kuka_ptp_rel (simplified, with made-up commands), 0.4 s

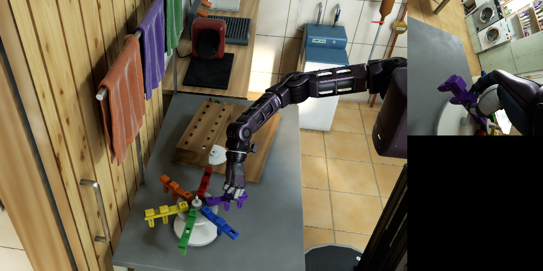R joints 77 3 -94 58 111 -45 -81, 545 162 128, 34 16 -92, -42 91 0, 15, tips 13 24 104, 20 52 105, 6 52 105, -9 36 47, -18 35 43. Torso joints 754. Base. Camera 510 1016 1093, 11 -76 -65, -99 -15 2

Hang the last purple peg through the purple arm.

PTP_REL {A1 -0.12, A2 -0.09, A3 0.04, A4 -0.23, A5 0.01, A6 -0.02, A7 -0.19}
GRIP(24.8)
SET_thumb({thumb_x -1.1, thumb_y -17.1, thumb_z 3.1})
SET_index({index_x 1.2, index_y 10.7, index_z 1.8})
SET_middle({middle_x 1.0, middle_y 11.8, middle_z 2.2})
